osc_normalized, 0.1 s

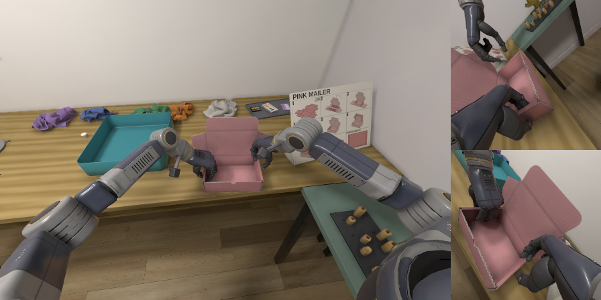R 542 -225 111, 4 -2 -100, 94 33 3, 29, tips 14 25 124, 23 68 125, 7 69 125, -10 40 66, -21 39 60. L 573 -23 31, 10 -1 -99, 5 100 0, 5, tips 13 -34 123, 23 -53 124, 6 -55 125, -10 -43 56, -22 -42 51. Base. Head -10 43. Camera 115 -16 603, 71 -13 -69, -18 -98 0

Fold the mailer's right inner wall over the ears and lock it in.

[-0.004, 0.001, 0.001, 0.007, 0.007, -0.109, 0.41, 0.000, 0.000, 0.000, 0.000, 0.000, 0.000, 0.000, 0.000, 0.000, 0.000, 0.000, 0.000, 0.000, 0.000, 0.000, 0.000, 0.000, 0.000, 0.000, 0.000, 0.000, 1.00, 0.000, 0.000, 0.000, 0.000, 0.000, 0.000, 0.000, 0.000, 0.000, 0.000, 0.000, 0.000, 0.000, 0.000, 0.000, 0.000, 0.000, 0.000, 0.000, 0.000]
